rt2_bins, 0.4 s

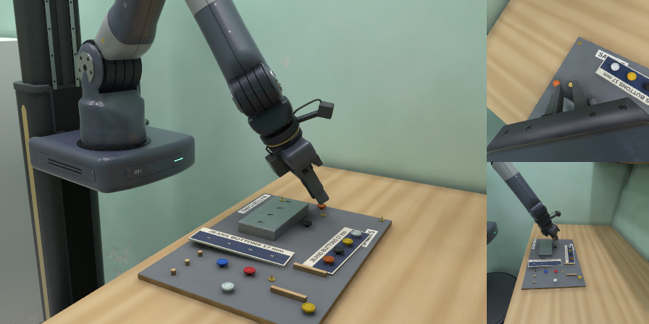R 555 60 52, 32 43 -84, 80 -60 0, 20. Camera 934 -668 355, -58 76 -29, 80 61 2

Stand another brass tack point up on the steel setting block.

0 131 129 122 128 129 129 209
